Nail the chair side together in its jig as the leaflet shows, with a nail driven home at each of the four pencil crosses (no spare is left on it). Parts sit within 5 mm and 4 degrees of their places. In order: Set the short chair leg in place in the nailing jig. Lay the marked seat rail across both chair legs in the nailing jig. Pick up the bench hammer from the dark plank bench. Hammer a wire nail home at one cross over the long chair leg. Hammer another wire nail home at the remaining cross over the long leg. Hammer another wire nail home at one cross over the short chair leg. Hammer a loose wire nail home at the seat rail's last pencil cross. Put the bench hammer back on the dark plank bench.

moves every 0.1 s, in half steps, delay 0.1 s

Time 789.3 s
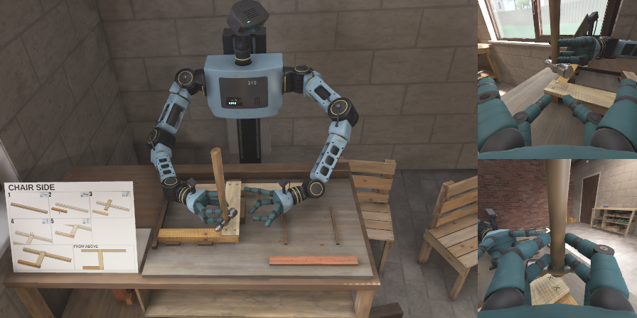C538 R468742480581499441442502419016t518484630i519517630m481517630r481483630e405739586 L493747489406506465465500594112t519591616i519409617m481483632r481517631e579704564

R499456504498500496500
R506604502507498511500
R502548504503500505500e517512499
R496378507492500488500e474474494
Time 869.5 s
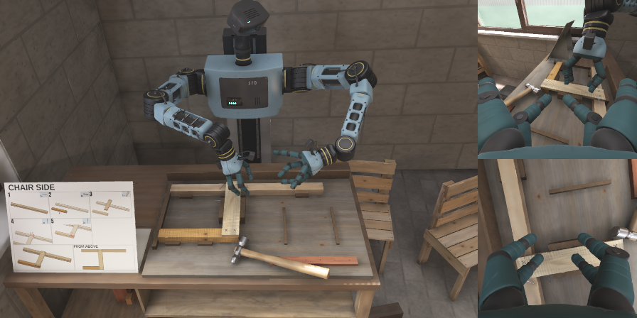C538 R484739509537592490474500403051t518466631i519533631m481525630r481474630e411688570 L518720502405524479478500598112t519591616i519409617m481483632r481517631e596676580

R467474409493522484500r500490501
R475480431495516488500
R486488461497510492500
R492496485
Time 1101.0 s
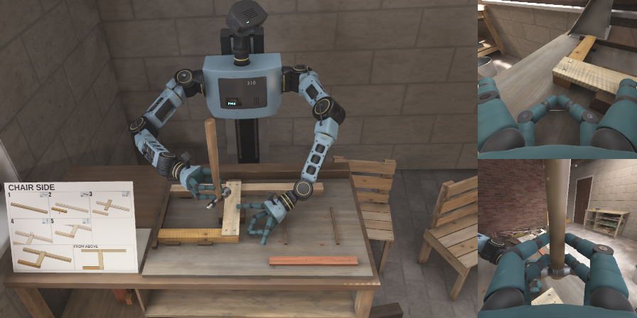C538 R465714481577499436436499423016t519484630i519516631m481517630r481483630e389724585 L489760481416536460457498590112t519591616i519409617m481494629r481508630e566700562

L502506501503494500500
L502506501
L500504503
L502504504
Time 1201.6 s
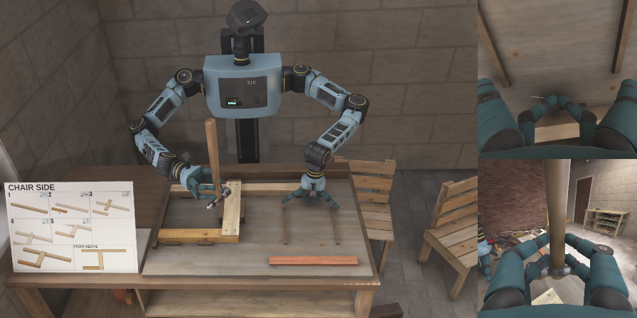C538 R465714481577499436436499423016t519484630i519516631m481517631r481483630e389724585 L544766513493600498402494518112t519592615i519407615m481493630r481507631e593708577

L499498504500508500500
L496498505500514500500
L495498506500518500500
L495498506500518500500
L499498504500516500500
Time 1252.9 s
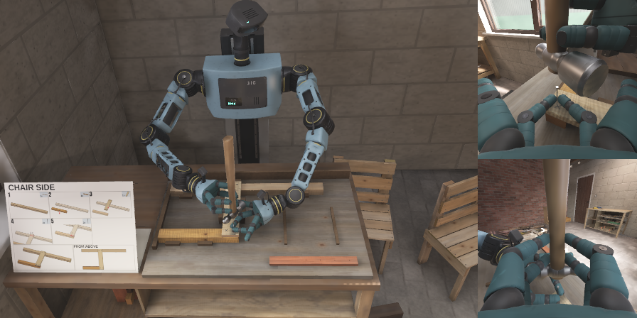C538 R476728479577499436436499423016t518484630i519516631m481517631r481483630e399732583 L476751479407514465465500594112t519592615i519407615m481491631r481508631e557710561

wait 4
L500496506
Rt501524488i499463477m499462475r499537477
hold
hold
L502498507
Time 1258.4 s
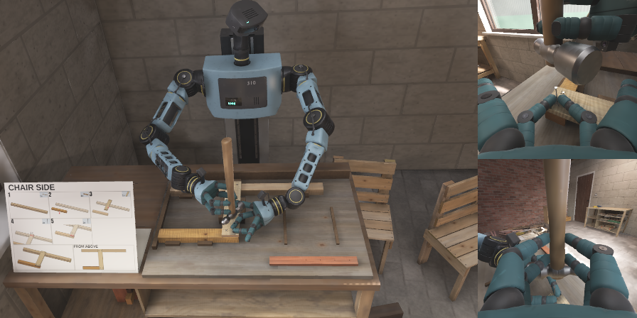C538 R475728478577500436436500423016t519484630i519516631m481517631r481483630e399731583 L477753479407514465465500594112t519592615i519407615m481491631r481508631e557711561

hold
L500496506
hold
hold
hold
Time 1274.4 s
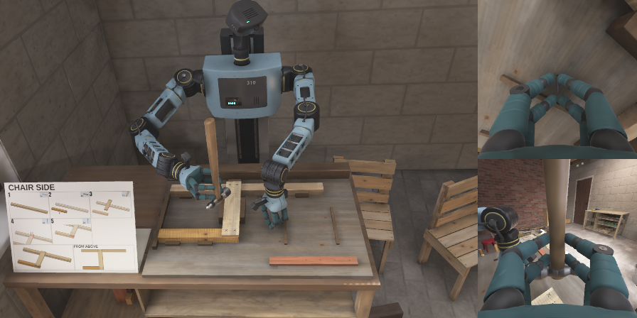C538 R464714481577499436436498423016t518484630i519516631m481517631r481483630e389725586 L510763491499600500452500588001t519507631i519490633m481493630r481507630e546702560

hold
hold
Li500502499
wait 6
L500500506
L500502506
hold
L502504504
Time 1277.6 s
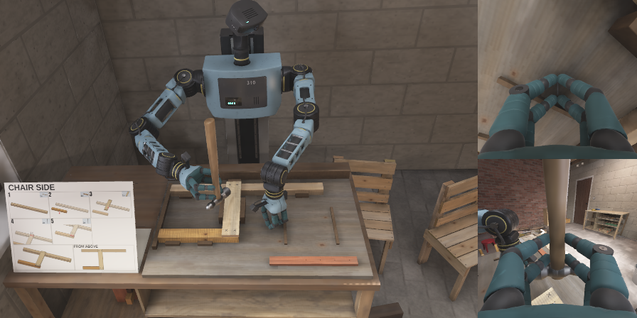C538 R464714481577499436436499423016t518484630i519516631m481517631r481483630e389725586 L510765491499600500452500588000t519507631i519493631m481493630r481507630e545703560

L501502508500510500500
L499500510500518500500
L498498511500524500500
L500498513500528500500t500499499
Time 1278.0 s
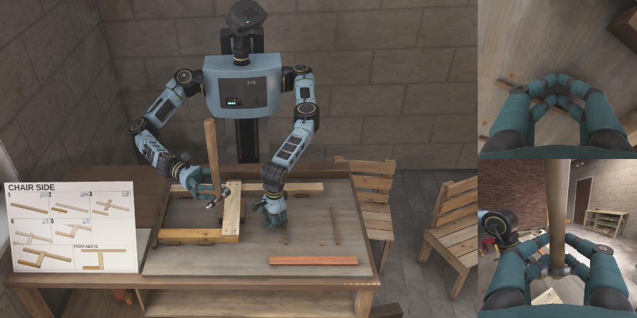C538 R464714481577499436436498423016t519484630i519516631m481517631r481483630e389725586 L510766492499600500457500590000t519507631i519493631m481493630r481507630e546703560

L500498513500528500500
L501498514500528500500
L500498513500528500500
L501498514500528500500
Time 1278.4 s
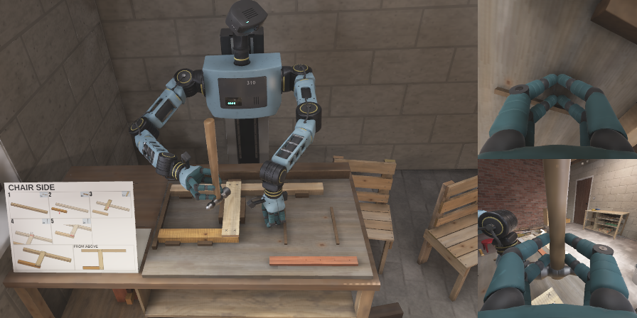C538 R464714481577499436436498423016t519484630i519516631m481517631r481483630e389725586 L509766493499600500473500596000t519507630i519493631m481493630r481507630e548703560

L502500513500528500500i500502499
L502500513500528500500
L500500513500528500500i500503498
L501500514500526500500
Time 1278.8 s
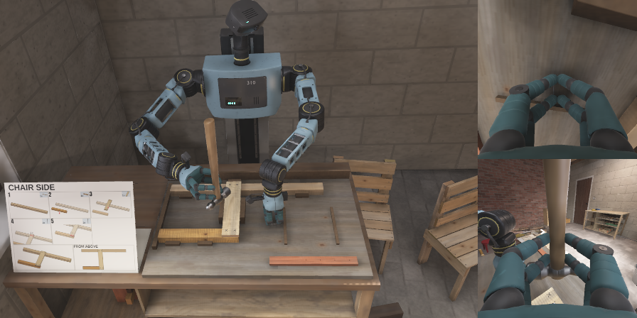C538 R464714481577499436436498423016t519484630i519516631m481517631r481483630e389725586 L509766495499600500490500599000t519507630i519493630m481493630r481507630e550703560

L501498514500518500500i500501500
L503498515500510500500m500502499
L503498515
L504498517
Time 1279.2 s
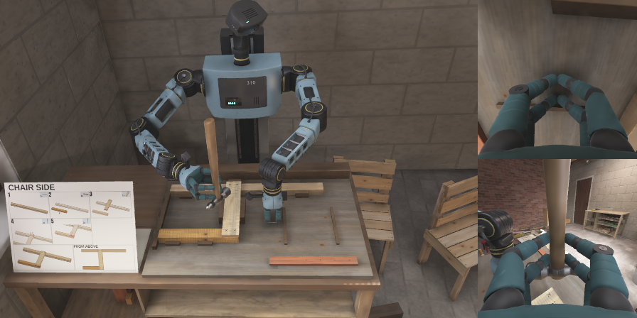C538 R464714481577499436436498423016t519484630i519516631m481517631r481483630e389725586 L509766497499600500502500600000t519507630i519493630m481493630r481507630e553703560

L504498517m500501500
L501498517
L501498517
L501498517
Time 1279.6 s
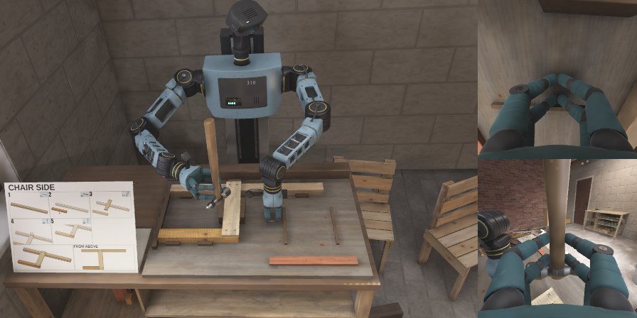C538 R464714481577499436436498423016t519484630i519516631m481517631r481483630e389725586 L509766499499600500503500600000t519507630i519493631m481493630r481508630e556703560

L503498515
L502498513
L502498510
hold
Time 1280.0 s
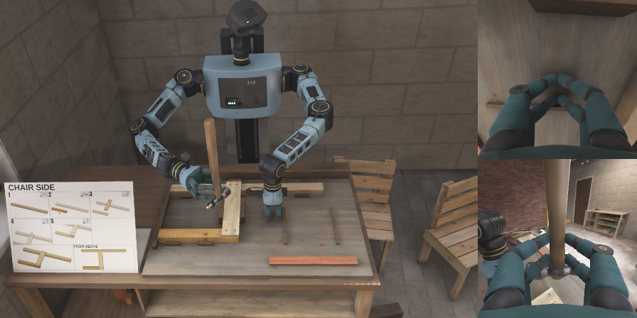C538 R464714481577499436436498423016t519484630i519516631m481517631r481483630e389725586 L509766501499600500503500600000t519507630i519493631m481493630r481508630e558703561

hold
hold
hold
hold
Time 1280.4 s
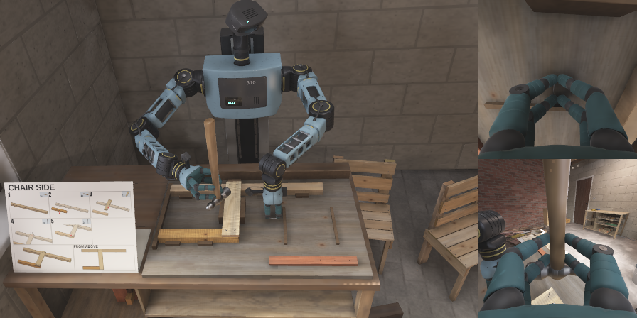C538 R464714481577499436436499423016t519484630i519516631m481517631r481483630e389725586 L510766501499600500503500600000t519507630i519493631m481493630r481508630e559703561

L499498502
hold
hold
hold
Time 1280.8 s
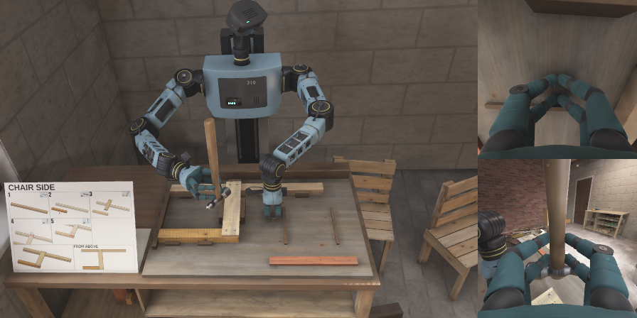C538 R464714481577499436436498423016t519484630i519516631m481517631r481483630e389725586 L509766501499600500503500600000t519507630i519493631m481493630r481508630e558703561

L502500507
L504500511
L503498515
L503498518
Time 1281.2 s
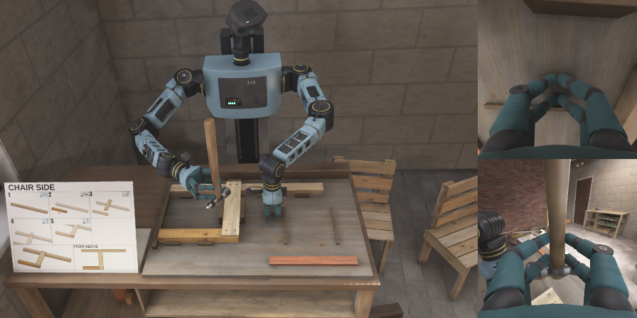C538 R464714481577499436436498423016t519484630i519516631m481517631r481483630e389725586 L509766502499600500503500600000t519507630i519493631m481493630r481508630e560703561

L503498518m500502499
L503498518m500501499
L503498518
L503498518
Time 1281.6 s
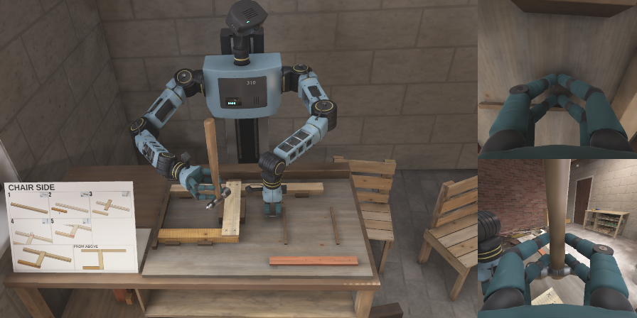C538 R464714481577499436436498423016t519484630i519516631m481517631r481483630e389725586 L510766505499600500503500600000t519507630i519493631m481493630r481508630e562703561

L500498518m500501500
L500498518
L503498518
L503500518m500501500
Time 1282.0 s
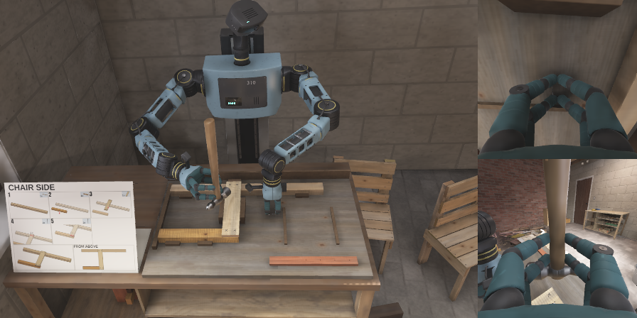C538 R464714481577499436436498423016t519484630i519516631m481517631r481483630e389725586 L510766507499600500503500600000t519507630i519493631m481493630r481507630e564702562

L503500518
L503498518
L503498518
L501498517m500503499
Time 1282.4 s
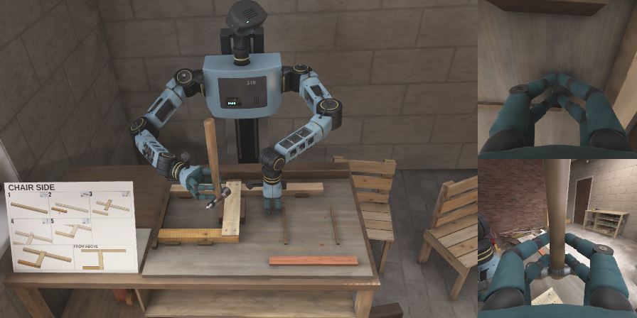C538 R464714481577499436436498423016t519484630i519516631m481517631r481483630e389725586 L510766510499600500503500600000t519507630i519493631m481493631r481507630e567702562

L501500517
L501500517m500502499
L503498518m500501499
L503498518
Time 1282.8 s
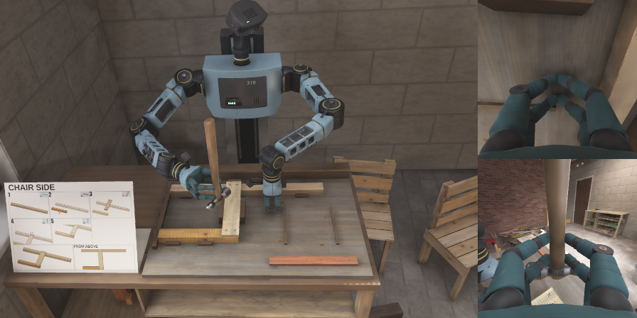C538 R464714481577499436436498423016t519484630i519516631m481517631r481483630e390725586 L510766513499600500503500600000t519507630i519493631m481493630r481508630e569702563

L503498518
L501498517
L501498517
L500498516
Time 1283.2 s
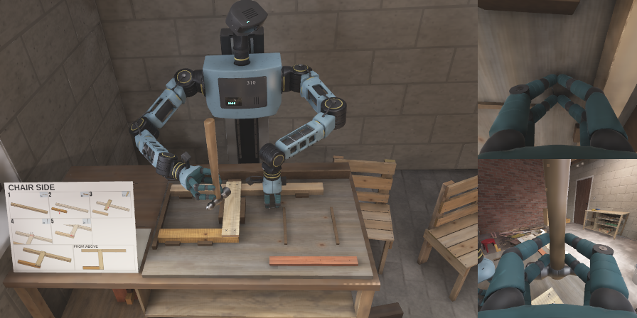C538 R464714481577499436436498423016t519484630i519516631m481517631r481483630e390725586 L510766515499600500503500600000t519507630i519493631m481493630r481508630e570702563

L501498511
hold
hold
hold
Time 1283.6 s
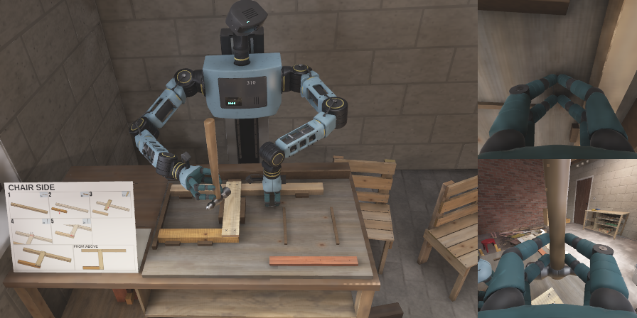C538 R464714481577499436436498423016t519484630i519516631m481517631r481483630e390725586 L510766517499600500503500600000t519507630i519493631m481493630r481508630e571702564

hold
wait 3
L500494503
L500490503
L502488501
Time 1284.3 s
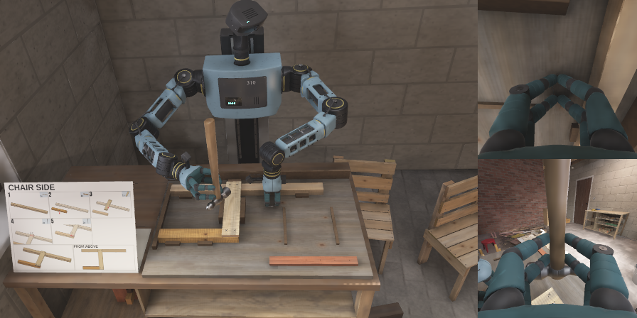C538 R464714481577499436436498423016t519484630i519516631m481517631r481483630e390725586 L510765517499600500503500600000t519507630i519493631m481493630r481508630e571702564

L500488500500494500500
L498490499499484502500
L491490498500468503500
L487490494500452503500
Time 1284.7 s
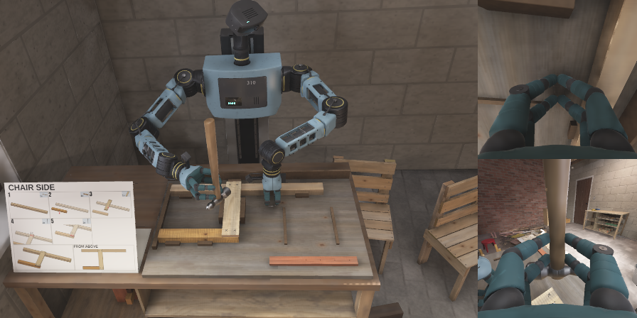C538 R464714481577499436436498423016t519484630i519516631m481517631r481483630e390725586 L510764517499600500497500600000t519507630i519493631m481493630r481508630e571701564

L482490493503442503500
L484492491503438503500
L484492491502438504500
L482492493500438503500
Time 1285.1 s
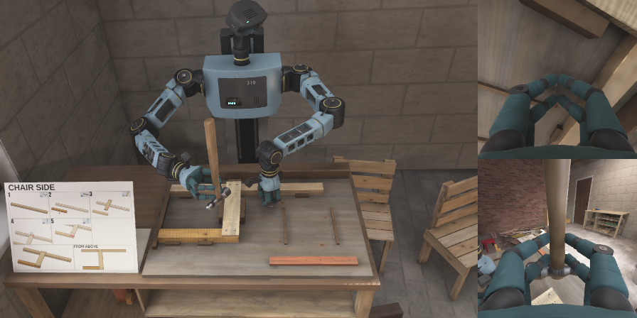C538 R464714481577499436436499423016t519484630i519516631m481517631r481483630e390725586 L507762515497600501462498593000t519507630i519493631m481493630r481508630e569701563

L482490493500438503500
L485492493500440503500
L488494492500440503500
L492498493500438503500
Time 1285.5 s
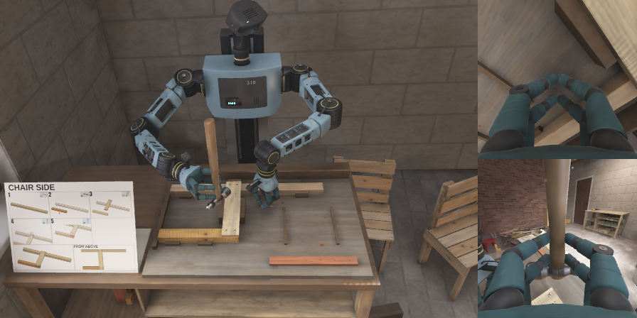C538 R464714481577499436436498423016t519484630i519516631m481517631r481483630e389725586 L504761513495600500431497572000t519507630i519493631m481493630r481508630e566701562

L495500496502438501500
L498502496502438501500
L498502496500438503500
L498502496500438503500
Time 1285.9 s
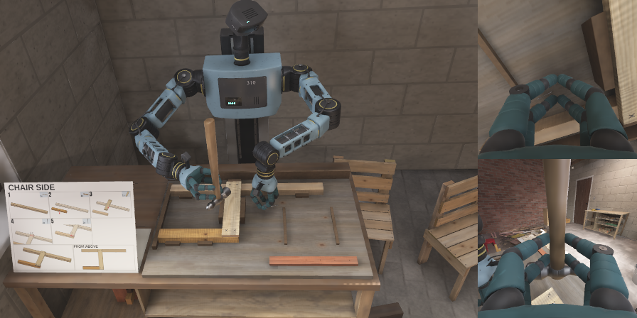C538 R464714481577499436436498423016t519484630i519516631m481517631r481483630e389725586 L503761511494600499409495540000t519507630i519493631m481493630r481508630e565701562

L498500496500438503500
L498500496500440503500
L500500497502446501500
L498502499502456501500
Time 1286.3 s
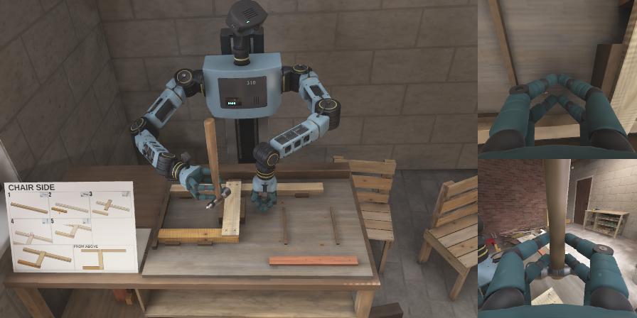C538 R464714481577499436436498423016t519484630i519516631m481517631r481483630e389725586 L502762510493600497400493504000t519507630i519493631m481493630r481508630e564702562

L500500500500472500500
hold
hold
hold
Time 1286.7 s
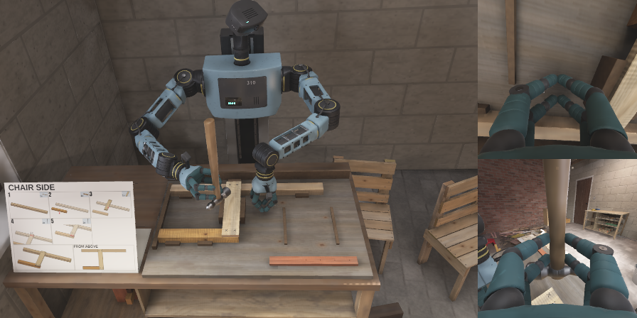C538 R464714481577499436436498423016t519484630i519516631m481517631r481483630e389725586 L502762510494600496401493487000t519507630i519493631m481493630r481508630e564702562

Li500492500
hold
Li500485504
Li500484503
Li500484503
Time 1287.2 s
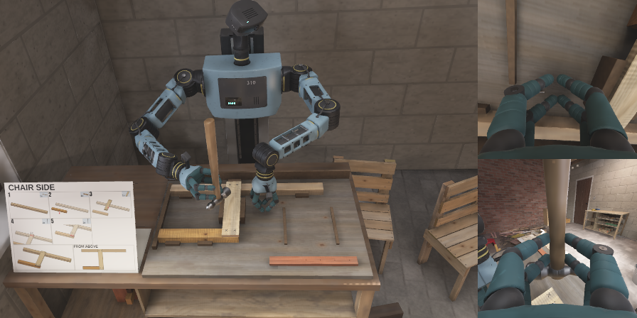C538 R464714481577499436436498423016t519484630i519516631m481517631r481483630e389725586 L502762510494600496401493487005t519506630i519485631m481493630r481508630e564702561

Li500484501
Li500484501
Li500484500
Li500484499
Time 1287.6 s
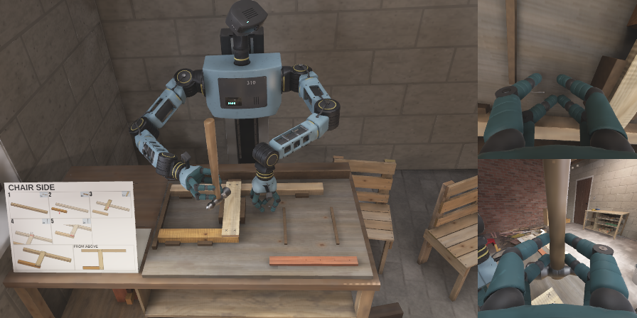C538 R464714481577499436436498423016t519484630i519516631m481517631r481483630e389725586 L502762510494600496401493488024t519506630i519467634m481493630r481508630e564702561

Li500483498
Li500484497
Li500484496
Li500484495
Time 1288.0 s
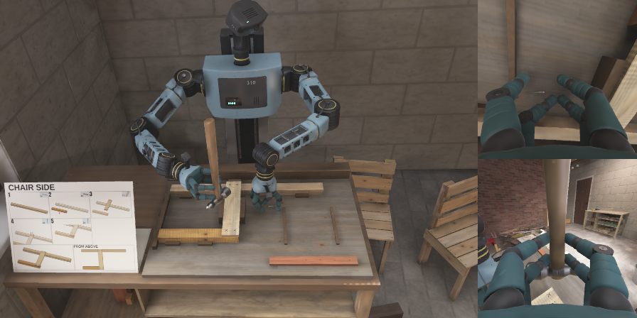C538 R464714481577499436436498423016t519484630i519516631m481517631r481483630e389725586 L502762510494600496401493488044t519506630i519446633m481493630r481508630e564702561

Li500484494
Li500484493
Li500487493
Li500490495
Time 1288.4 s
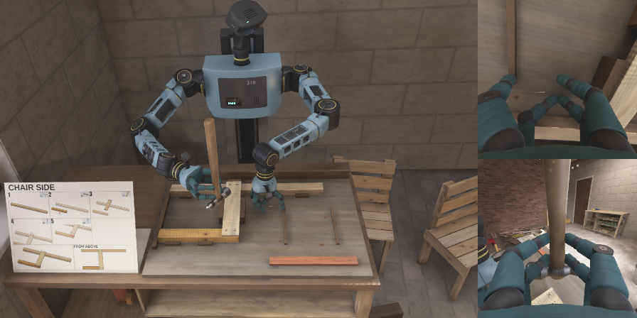C538 R464714481577499436436498423016t519484630i519516631m481517631r481483630e389725586 L502762510494600496401493488062t519506630i519428626m481493630r481508630e564702561

Li500493497
hold
Li500496498
Li500495497
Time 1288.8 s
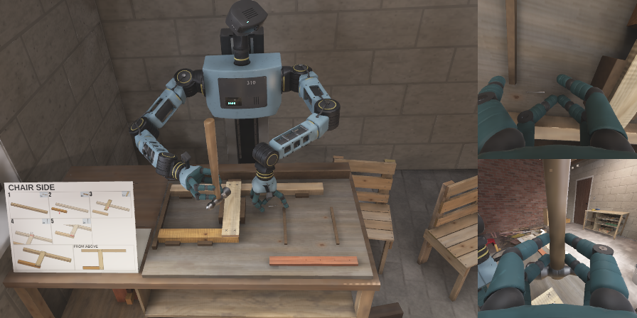C538 R464714481577499436436498423016t519484630i519516631m481517631r481483630e389725586 L502762510494600496401493488071t519506630i519419622m481493630r481508630e564702561

Li500495497
Li500496498
Li500497498
L503504503i500497498
L506508502500502500500i500496497
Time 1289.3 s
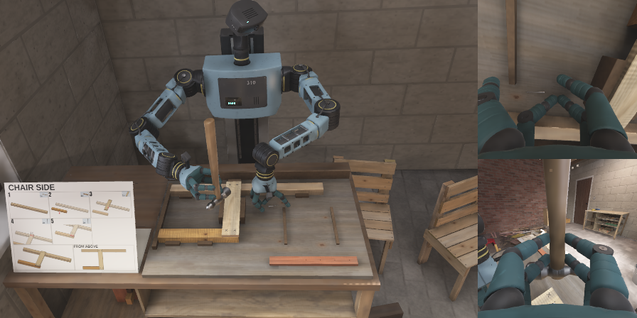C538 R464714481577499436436498423016t519484630i519516631m481517631r481483630e389725586 L502762510494600496401493488076t519506630i519414619m481493630r481508630e564702561

L509514502500504500500i500497498
L510514503i500497498
L510512503i500497498
L507508504499502502500
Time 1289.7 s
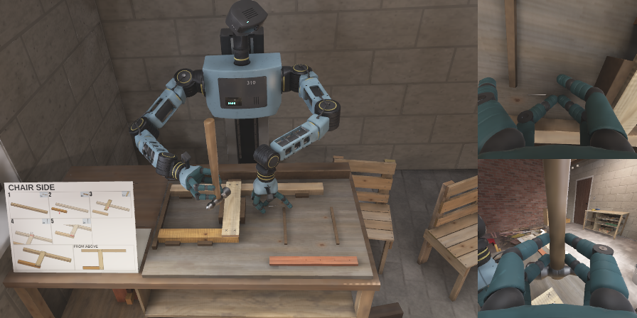C538 R464714481577499436436498423016t519484630i519516631m481517631r481483630e389725586 L503764510494600497401494489080t519506630i519410616m481493630r481508630e565703562

L507504504
L507502504
L510500503
L513498503
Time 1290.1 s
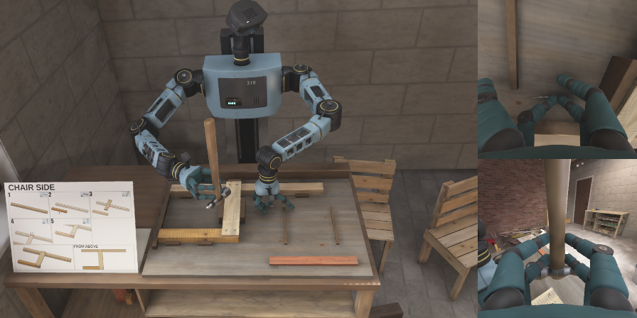C538 R464714481577499436436498423016t519484630i519516631m481517631r481483630e389725586 L504766510493600496401493490082t519506630i519408615m481493630r481508630e566704562

L516498503
L517498504
L519498506
L520498504
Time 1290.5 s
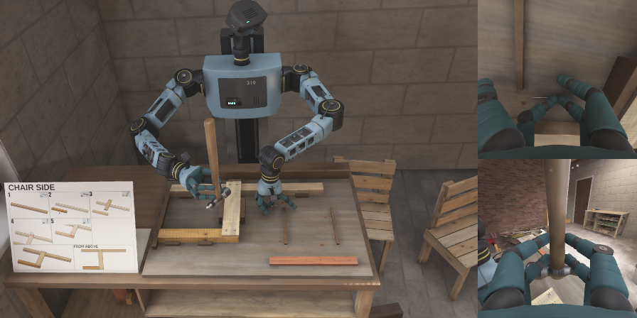C538 R464714481577499436436498423016t519484630i519516631m481517631r481483630e389725586 L507766510493600496401493490082t519506630i519408615m481493630r481508630e568704563

L520498504
L520498504
L519498506
L516498506
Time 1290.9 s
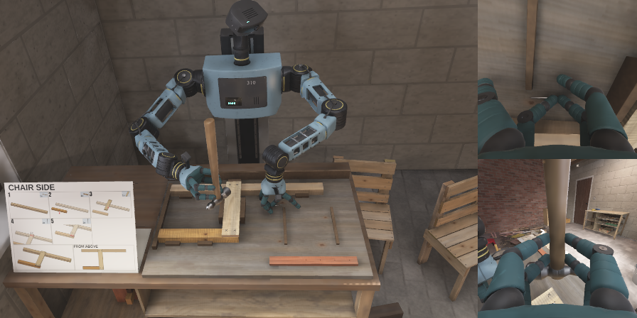C538 R464714481577499436436498423016t519484630i519516631m481517631r481483630e389725586 L510765510493600496401493490082t519506630i519408615m481493630r481508630e572703564

L510498503
L506498502
hold
hold
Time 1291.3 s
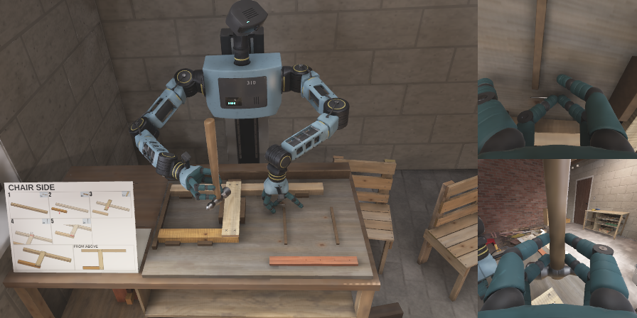C538 R464714481577499436436498423016t519484630i519516631m481517631r481483630e390725586 L512765511493600496401493490082t519506630i519408615m481493630r481508630e573703564

hold
Lt500515501
Lt500518502
Lt500528505
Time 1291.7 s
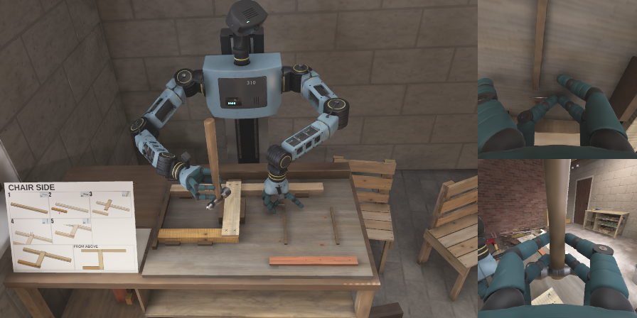C538 R464714481577499436436498423016t519484630i519516631m481517631r481483630e389725586 L512765511493600496401493490089t519513631i519408615m481493630r481508630e573703564

Lt500529502
Lt500529500
Lt500529496
Lt500529492
